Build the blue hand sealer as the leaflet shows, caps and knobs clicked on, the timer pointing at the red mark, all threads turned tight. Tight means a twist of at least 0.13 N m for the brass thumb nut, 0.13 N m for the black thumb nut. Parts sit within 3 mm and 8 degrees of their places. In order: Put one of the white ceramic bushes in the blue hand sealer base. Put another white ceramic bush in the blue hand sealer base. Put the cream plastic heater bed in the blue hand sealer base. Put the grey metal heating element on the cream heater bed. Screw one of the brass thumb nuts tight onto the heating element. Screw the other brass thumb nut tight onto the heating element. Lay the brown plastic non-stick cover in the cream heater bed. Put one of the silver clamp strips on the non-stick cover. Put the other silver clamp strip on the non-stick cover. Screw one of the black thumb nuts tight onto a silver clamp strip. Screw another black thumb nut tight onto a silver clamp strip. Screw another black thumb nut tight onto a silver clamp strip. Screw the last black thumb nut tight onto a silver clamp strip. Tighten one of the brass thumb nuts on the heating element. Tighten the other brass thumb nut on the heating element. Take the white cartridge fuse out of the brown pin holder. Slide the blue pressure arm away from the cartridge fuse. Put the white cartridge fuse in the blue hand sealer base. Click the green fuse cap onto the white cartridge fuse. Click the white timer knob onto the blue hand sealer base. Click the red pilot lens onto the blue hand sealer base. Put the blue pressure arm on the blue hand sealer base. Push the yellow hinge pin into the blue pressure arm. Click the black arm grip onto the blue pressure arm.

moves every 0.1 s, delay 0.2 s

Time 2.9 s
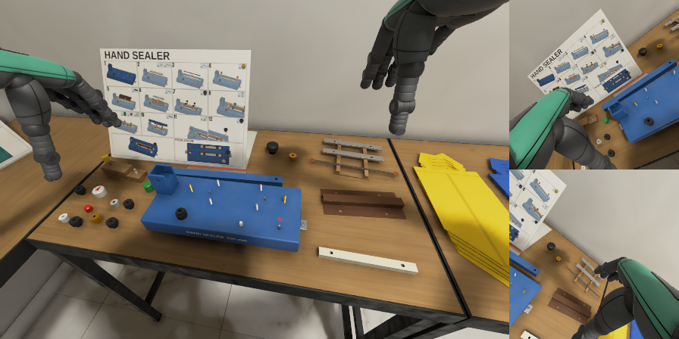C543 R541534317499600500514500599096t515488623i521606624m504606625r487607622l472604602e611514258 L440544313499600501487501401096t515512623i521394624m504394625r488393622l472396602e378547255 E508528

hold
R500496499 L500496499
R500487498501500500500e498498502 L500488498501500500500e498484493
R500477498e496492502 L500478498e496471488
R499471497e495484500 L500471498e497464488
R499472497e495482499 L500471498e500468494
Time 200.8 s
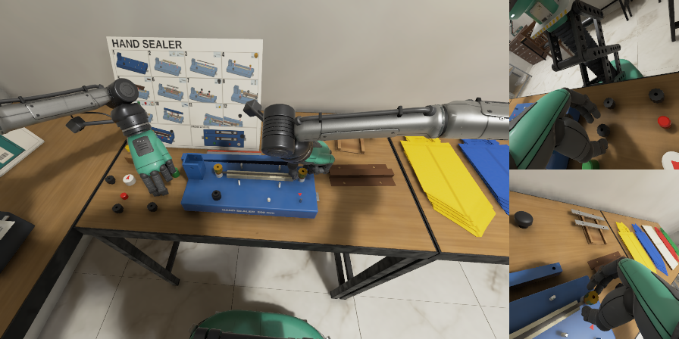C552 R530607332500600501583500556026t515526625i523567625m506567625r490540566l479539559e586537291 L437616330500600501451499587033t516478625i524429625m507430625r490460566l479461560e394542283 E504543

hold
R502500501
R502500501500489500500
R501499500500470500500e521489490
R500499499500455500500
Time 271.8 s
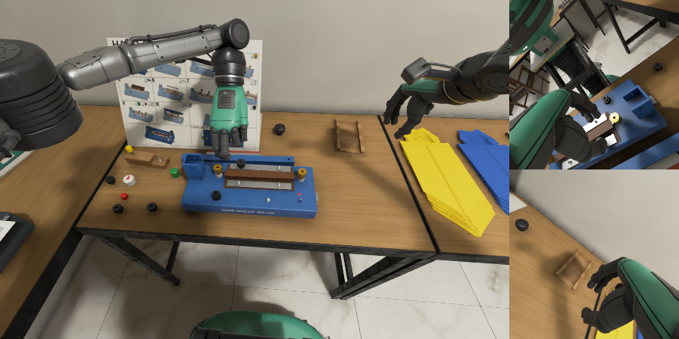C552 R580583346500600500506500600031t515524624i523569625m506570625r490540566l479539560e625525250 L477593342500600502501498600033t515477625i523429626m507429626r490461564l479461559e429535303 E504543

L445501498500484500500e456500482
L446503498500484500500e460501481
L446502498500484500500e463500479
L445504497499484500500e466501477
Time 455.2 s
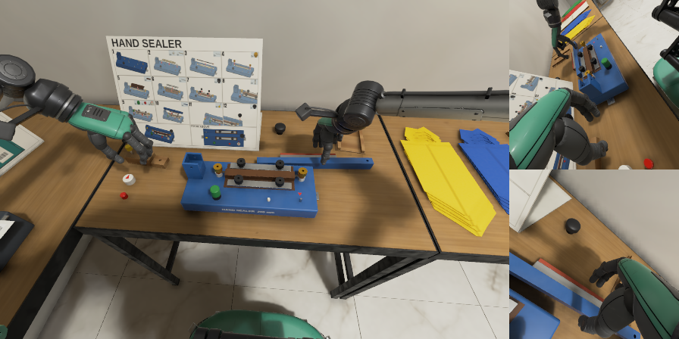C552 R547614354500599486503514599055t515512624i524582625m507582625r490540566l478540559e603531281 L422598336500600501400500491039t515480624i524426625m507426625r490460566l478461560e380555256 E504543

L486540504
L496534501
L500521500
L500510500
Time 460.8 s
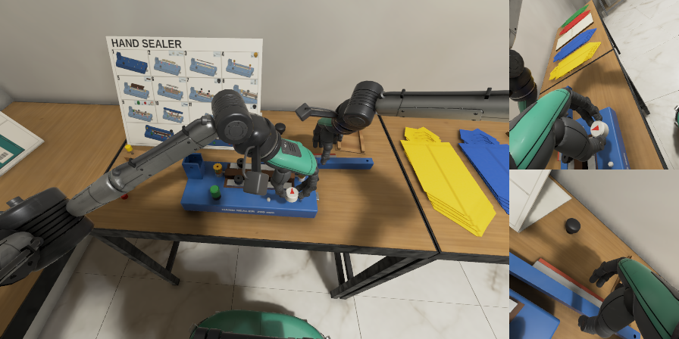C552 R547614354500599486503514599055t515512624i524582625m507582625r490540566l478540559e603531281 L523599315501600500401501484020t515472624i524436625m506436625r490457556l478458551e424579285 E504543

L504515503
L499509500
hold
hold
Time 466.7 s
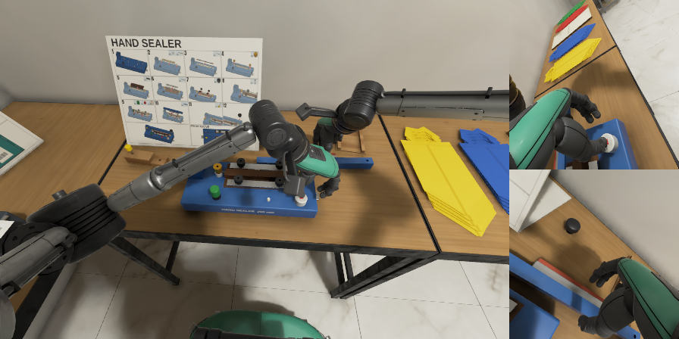C552 R547614354500599486503514599055t515512624i524582625m507582625r490540566l478540559e603531281 L530605317499600501401500486026t516471624i523431625m506431625r490460566l479461559e429581286 E504543

L447494494t499512503i501497502m500497502l500500502
L446494494500501498500t499512503
L446495495
L446495495
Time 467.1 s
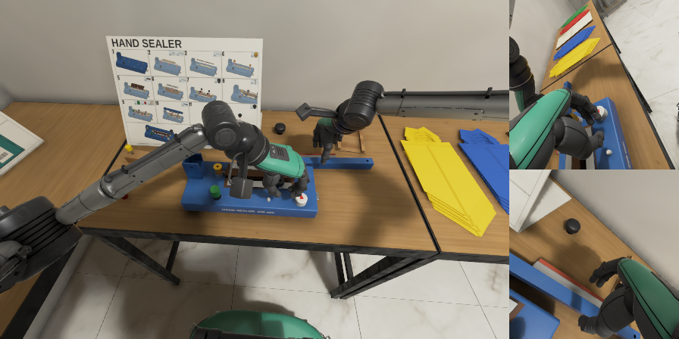C552 R547614354500599486503514599055t515512624i524582625m507582625r490540566l478540559e603531281 L510603315503600502401503486024t515471624i524432625m506432625r490460566l478461559e409579277 E504543

L445496496500500499500
L445497496
L445498497500501500500e461465468
L446499499500501501500
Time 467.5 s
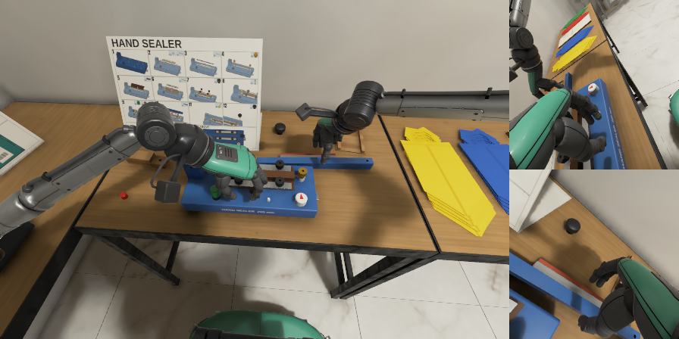C552 R547614354500599486503514599055t515512624i524582625m507582625r490540566l478540559e603531281 L487601313505600503401506487027t515474624i524432626m506432625r490460566l478461559e391570263 E504543

L446500500501501502500
L447504502
L447507505500500502500
L448510509499500502500
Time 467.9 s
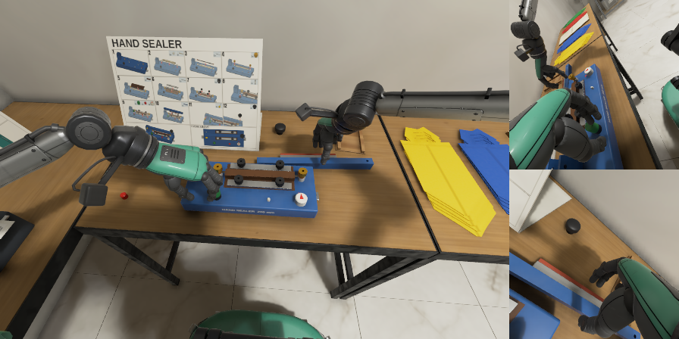C552 R547614354500599486503514599055t515512624i524582625m507582625r490540566l478540559e603531281 L465600313504600504401504488027t515474624i524432626m506432625r490460566l478461559e378552251 E504543

L449513512
L450516514499501501500
L451518515499501502500
L451518516
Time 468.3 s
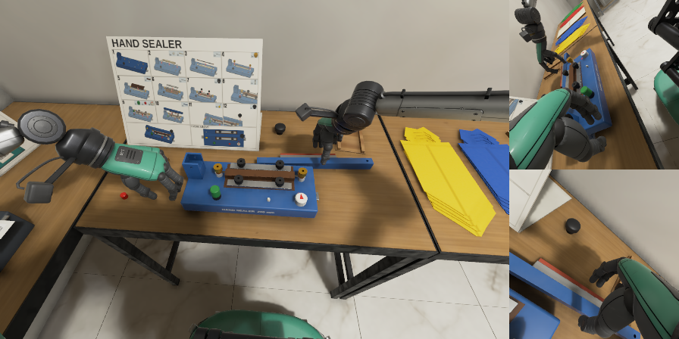C552 R547614354500599486503514599055t515512624i524582625m507582625r490540566l478540559e603531281 L443605316502600504401503488027t515474624i524432626m506432625r490460566l478461559e374541245 E504543

L452518515499500502500
L454517515
L460515513499500501500
L472512509499501501500
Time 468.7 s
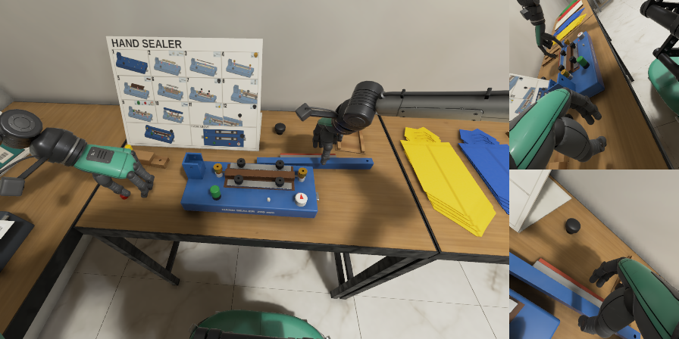C552 R547614354500599486503514599055t515512624i524582625m507582625r490540566l478540559e603531281 L422613322500600502401501489027t515474624i524432626m506432625r490460566l478461559e375543246 E504543

L485509505
L495506501
L499502500
hold
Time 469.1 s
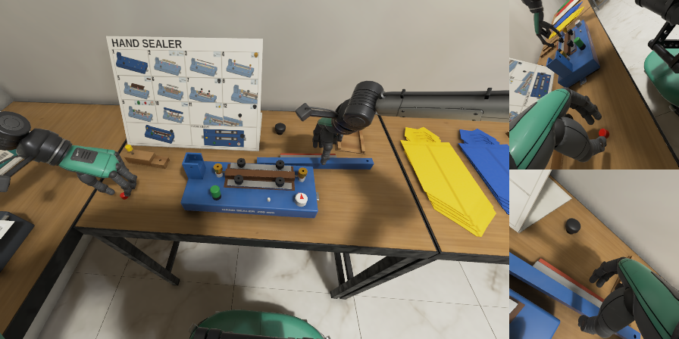C552 R547614354500599486503514599055t515512624i524582625m507582625r490540566l478540559e603531281 L412617326500600501401500490027t515474624i524432626m506432625r490460566l478461559e376548247 E504543

hold
L500502500500500501500
L499504501
L499507501
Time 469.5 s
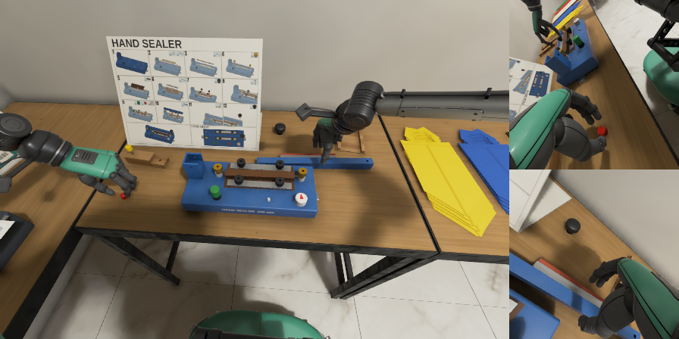C552 R547614354500599486503514599055t515512624i524582625m507582625r490540566l478540559e603531281 L412618326499600501401499490027t515474624i524432626m506432625r490460566l478461559e376548247 E504543

L499508501t500497500i500504500m500503500
L500507500t500495500i500506500m500505500
L500505500t500495500i500506500m500505500
Lt500496500i500506500m500505500
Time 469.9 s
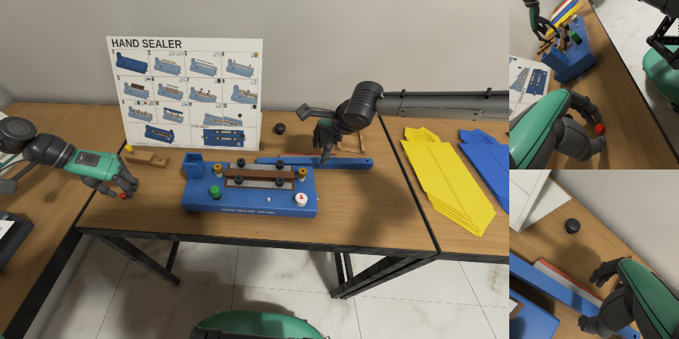C552 R547614354500599486503514599055t515512624i524582625m507582625r490540566l478540559e603531281 L412621326499600501401499490021t515471624i524436626m506435625r490460566l478461559e377551248 E504543

Lt500496500i500506500m500505500
Lt500496500i500507500m500505500
Lt500496500i500507499m500505500
Lt500501500i499501499m500506500
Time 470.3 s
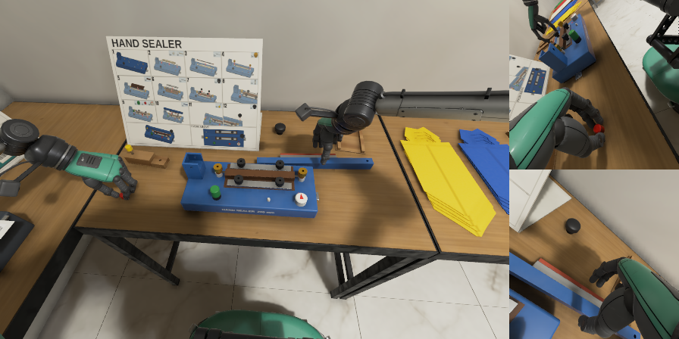C552 R547614354500599486503514599055t515512624i524582625m507582625r490540566l478540559e603531281 L412622326499600501401499490011t515467625i524442626m506441626r490460566l478461559e377551248 E504543

Lt501494498i499504498m500502498
L500499500t501487496i498506498m499503497r500500498l501500498
L500497500r500500497
L500493500r500500497l501500497
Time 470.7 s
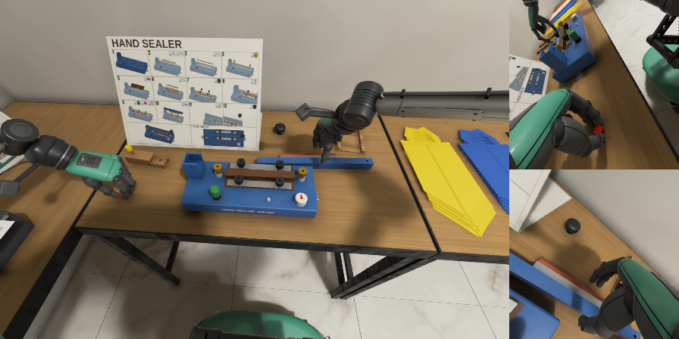C552 R547614354500599486503514599055t515512624i524582625m507582625r490540566l478540559e603531281 L412622326499600501401499490009t515467624i524444626m506443625r490460565l479461559e377551248 E504543

L500490499r500500497
L500489499m500505498r500500497l500500498
L500491500i499507497r500500497l500500498
L500494500t502489497r500500497l500500498
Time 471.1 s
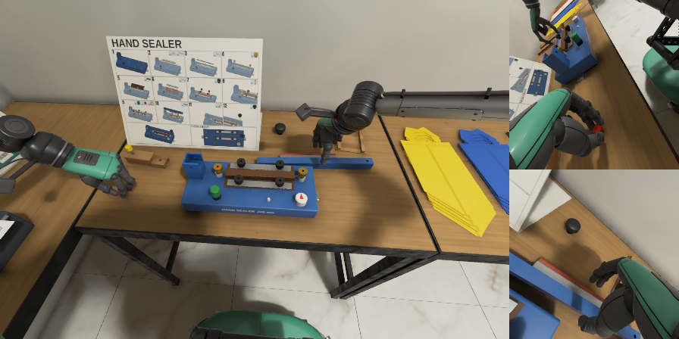C552 R547614354500599486503514599055t515512624i524582625m507582625r490540566l478540559e603531281 L412618326499600501401499490008t514466624i524444626m506442625r490460561l479460556e376549247 E504543

Lr500499497l500499498
Ll500499498
Lt502488496r500499498l500499498
L500499500i498507498r499499498
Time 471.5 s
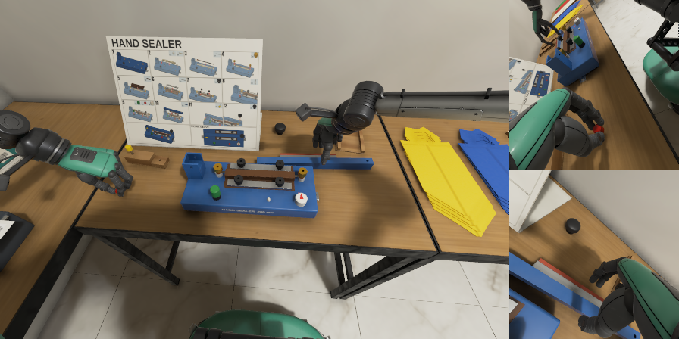C552 R547614354500599486503514599055t515512624i524582625m507582625r490540566l478540559e603531281 L412617326499600501401499490007t515466624i524445625m506443625r490459558l479460553e376548247 E504543

L501493500m500505498l500499499
L502485500r500499499
L509472499r500498499
L518463498
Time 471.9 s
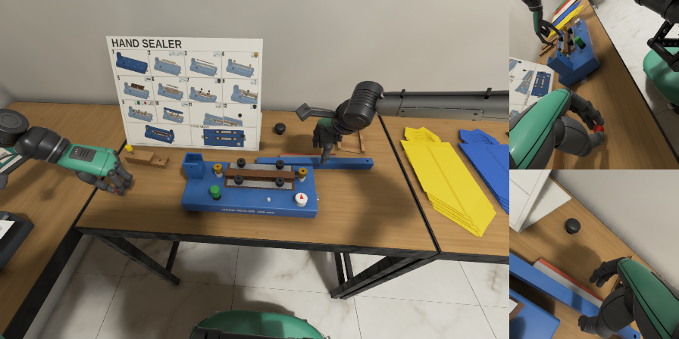C552 R547614354500599486503514599055t515512624i524582625m507582625r490540566l478540559e603531281 L412614326499600501401499490007t515465624i524444626m506442625r490458556l478458551e376547247 E504543

L531465496500502500500
L543474495500503500500t501487496i498508497m500506497
L551483495500503500500e504514509
L554489495499503499500e507520514
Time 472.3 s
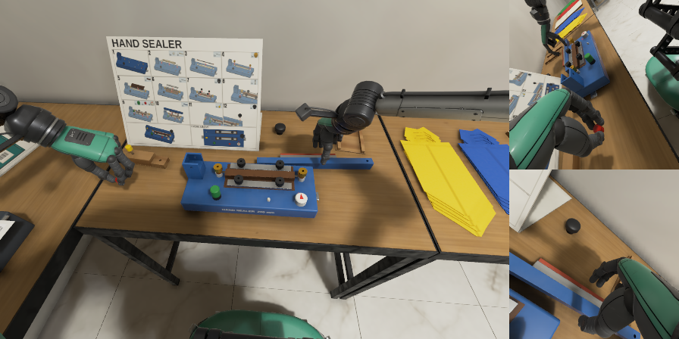C552 R547614355500599486503514599055t515512624i524582625m507582625r490540566l478540559e603531281 L424601325498600501400498492007t515465624i524444626m506442625r490457556l478458551e375544247 E504543

L555492494499503499500e510525518
L555493494500503499500
L555494494500503499500
L555494495500503499500
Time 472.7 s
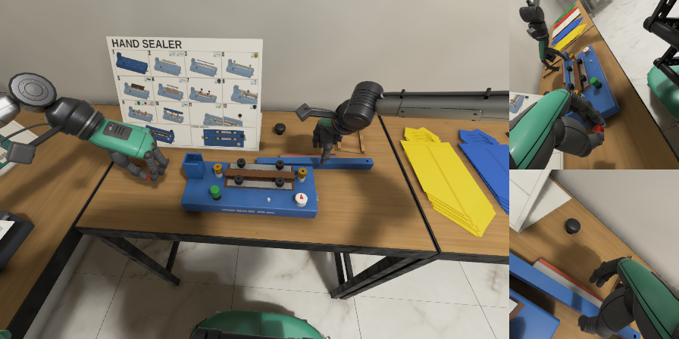C552 R547614354500599486503514599055t515512624i524582625m507582625r490540566l478540559e603531281 L447597323499600501400499496007t515465624i524445626m506442625r490457556l478458551e379553254 E504543

L555496494
L554497494500503500500
L554497494500503499500
L555497494500503499500
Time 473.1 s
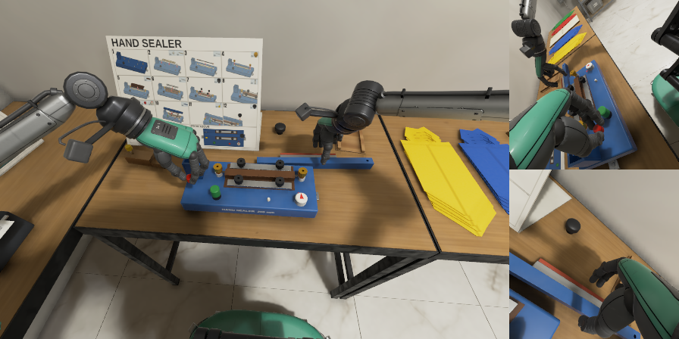C552 R547614354500599486503514599055t515512624i524582625m507582625r490540566l478540559e603531281 L469595321499600500400499500007t515465624i524445626m506442625r490457556l478458551e389564266 E504543

L555498494500503499500
L555500495500503499500
L554503495500503499500
L550507495
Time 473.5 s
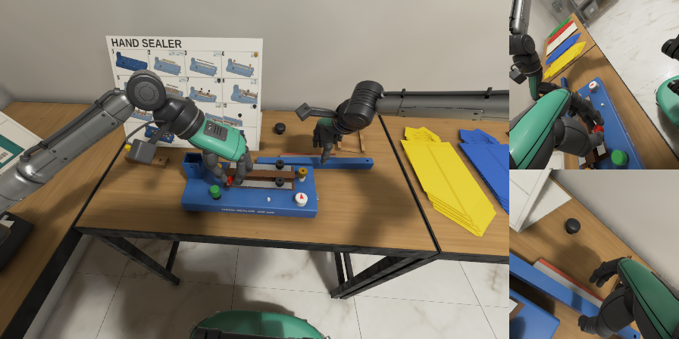C552 R547614354500599486503514599055t515512624i524582625m507582625r490540566l478540559e603531281 L493595319500600500400500504007t515465624i524445626m506442625r490457556l478458551e403572278 E504543

L535520496500502499500
L518531497
L505529499
L500519500
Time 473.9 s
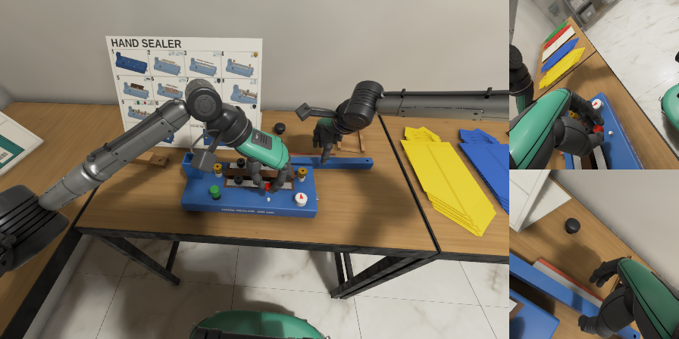C552 R547614354500599486503514599055t515512624i524582625m507582625r490540566l478540559e603531281 L508602317500600499400501507007t515465624i524445626m506442625r490457556l478458551e414577282 E504543

L499509500
hold
hold
L498500501498500497500
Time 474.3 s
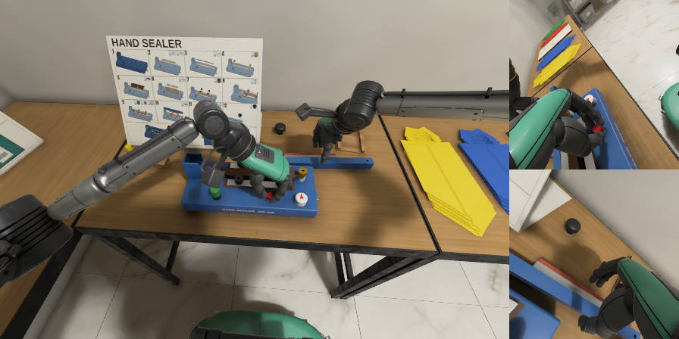C552 R547614354500599486503514599055t515512624i524582625m507582625r490540566l478540559e603531281 L508608317501600499400501507007t515465624i524445626m506442625r490457556l478458551e414578281 E504543

L496500501495500495500
L497502501496500496500
L499504500
L500505500
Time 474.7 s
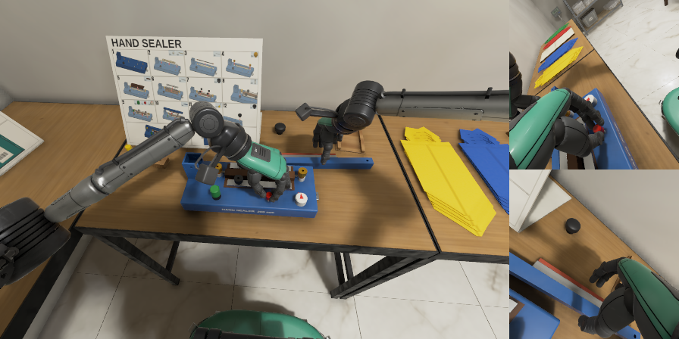C552 R547614354500599486503514599055t515512624i524582625m507582625r490540566l478540559e603531281 L507608317506600495400506507007t515465624i524445626m506442625r490457556l478458551e413579279 E504543

L500504500
L500503500t503486496i498509497
L500503500
hold
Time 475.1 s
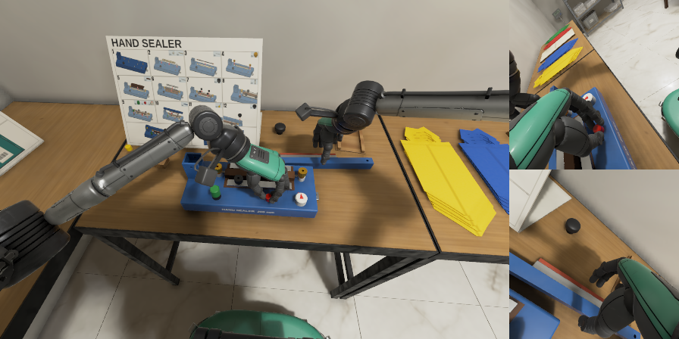C552 R547614354500599486503514599055t515512624i524582625m507582625r490540566l478540559e603531281 L507610317506600495400506507007t515465624i525445626m506442625r490457556l478458551e413580279 E504543

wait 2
Lt501493498i498504498m500503499
Lt500499500i500499500m500501500
Lt500501500m500499500
Lt500501500i500499500m500498500
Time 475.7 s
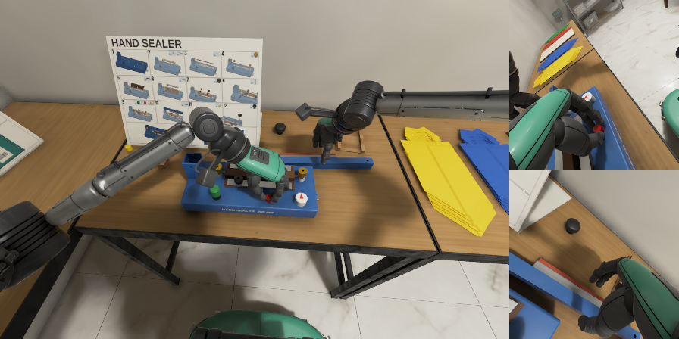C552 R547614354500599486503514599055t515512624i524582625m507582625r490540566l478540559e603531281 L507610318506600495400506507009t515466625i525443626m506442625r490457556l478458551e413580279 E504543

Lt500502500i500498500m500498500
L500499500t500503500i500497500m500497500
L500494500t500507500i500489499m500492500r500502504l501502502
L501489499t500505500i499491499m500494500r500501504l501502503
L507488498502500502500r500502507l500502505
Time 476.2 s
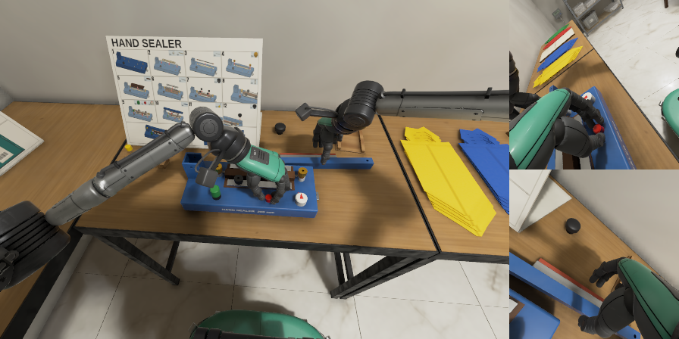C552 R547614354500599486503514599055t515512624i524582625m507582625r490540566l478540559e603531281 L507610318506600495400506507015t515469625i525440626m506439625r490457556l478458551e413580279 E504543

L512491498504500504500i499499500l500501504
L514495498505500504500r500500503
L512498498504500503500r500500502l501500502
L507499499503500502500r500500502
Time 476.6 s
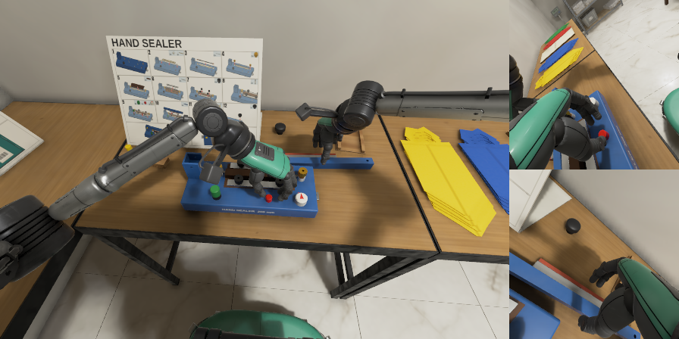C552 R547614354500599486503514599055t515512624i524582625m507582625r490540566l478540559e603531281 L510606317502600498400502507025t515473625i524433625m506433625r490460563l478461557e416579282 E504543

Lr500500502l500500502
Lr500500502
hold
L500500500
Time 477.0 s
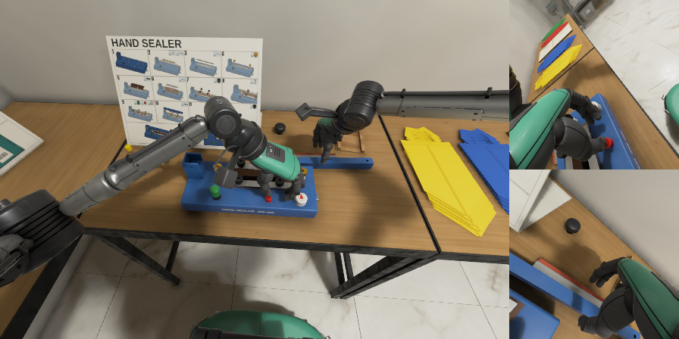C552 R547614354500599486503514599055t515512624i524582625m507582625r490540566l478540559e603531281 L513606317500600502400500507025t515474625i524433625m506433625r490459566l478461559e418578283 E504543

L500503500
L500506500
L500508500
L500508500e499499499
L500510500
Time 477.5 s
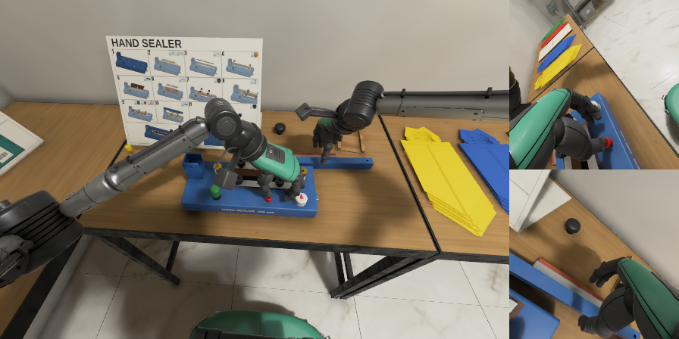C552 R547614354500599486503514599055t515512624i524582625m507582625r490540566l478540559e603531281 L513607317500600502400500507025t515474625i524433625m506433625r490459566l478461559e418579282 E504543

L500512500t499499500
L500514500499500500500
L500515500
Lt499498500
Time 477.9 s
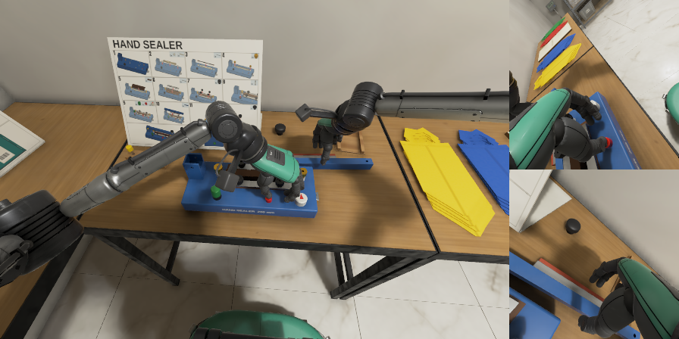C552 R547614355500599486503514599055t515512624i524582625m507582625r490540566l478540559e603531282 L513608318500600503400499507026t515474624i524433625m506433625r490459566l478461559e418579284 E504543

hold
hold
L500511500
L500507500
L500503501t499497501
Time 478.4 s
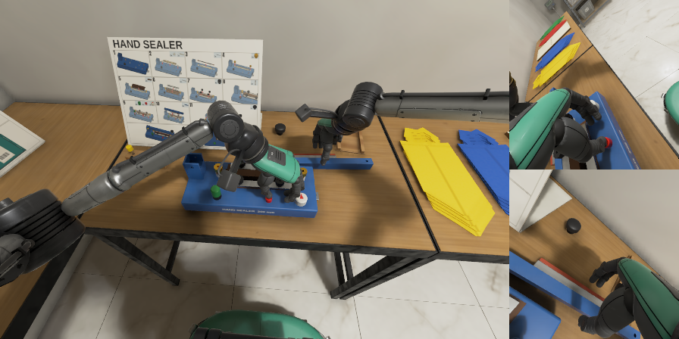C552 R547614355500599486503514599055t515512624i524582625m507582625r490540566l478540559e603531282 L513608318498600502400498507026t515474624i524433625m506433625r490459566l478461559e418578284 E504543

L500499501t499501501i500496500m500496500
L499492500t499505500i500494500m500493500
L498484500t499507500
L490470500500501499500
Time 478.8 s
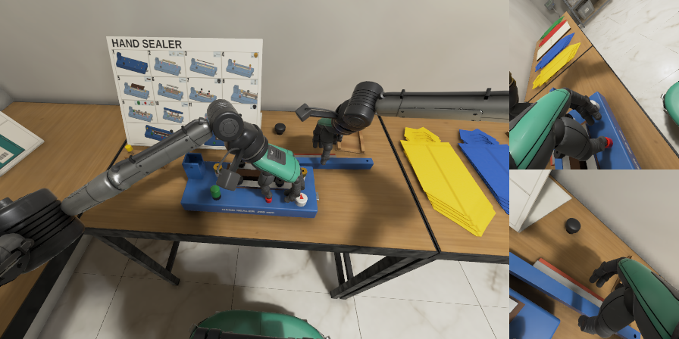C552 R547614354500599486503514599055t515512624i524582625m507582625r490540566l478540559e603531281 L513607317499600501400499507028t515474625i524431625m506431625r490459566l478461559e418578283 E504543

R500500500 L480462501500503500500t501502500
R500502500 L464466502500505500500
R499505501499499500500 L452477502500507500500
R499508500 L444485503499508500500
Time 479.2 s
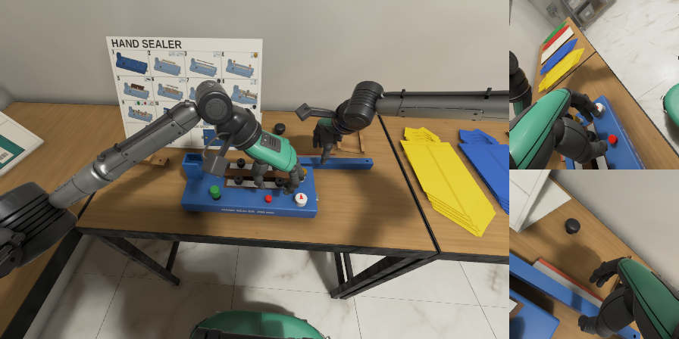C552 R547614355500599486503514599055t515512624i524582625m507582625r490540566l478540559e603531281 L507595317500600502400500510038t515480625i524427625m506427625r490459566l478461559e413573284 E504543

R499510500 L442489503499509500500
R500512499 L442491503499509501500
R500511500t500504500i500497500m500497500 L442492503500509501500
R500509500t500506500i500495500m500495500 L442492503500509501500
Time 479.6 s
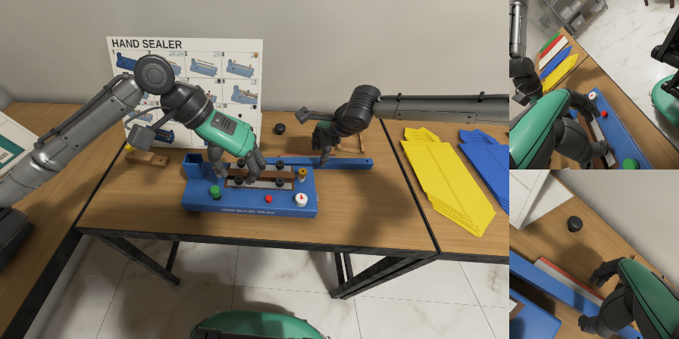C552 R547618355500599485502515599055t515512624i524582625m507582625r490540566l478540559e602533282 L485589318500600502402500521038t515480625i524427625m506427625r490459566l478461559e399568276 E504543

R500507500t500506500i500495500 L442491503499509501500
Rt500504500i500495500m500495500 L444491504499508501500
R500501500t500499500i500495500m500495500 L448492503500508500500
Ri500495500m500495500 L460495502500506500500
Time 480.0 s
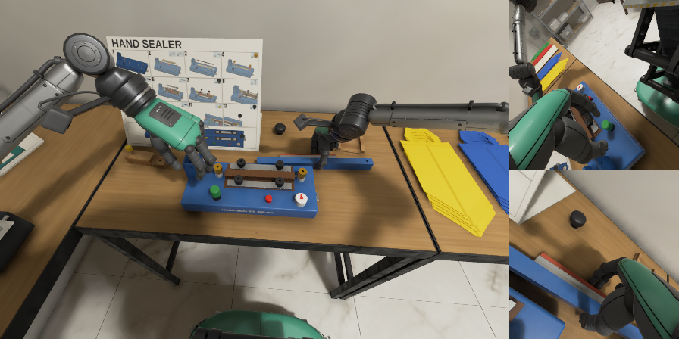C552 R547621355500599485502515599045t515517624i524576625m507577625r490540566l478540559e602534282 L458584320500600502406499534038t515480625i524427625m506427625r490459566l478461559e389561268 E504543

Ri500495500m500495500 L474497502499504501500e492490494
Rt500502500i500499500m499500500 L487499501499502501500
Rt501514498i499495499m500496499r500500499l501500499
Rt502527495i499490498m500491497r500500497l500500497
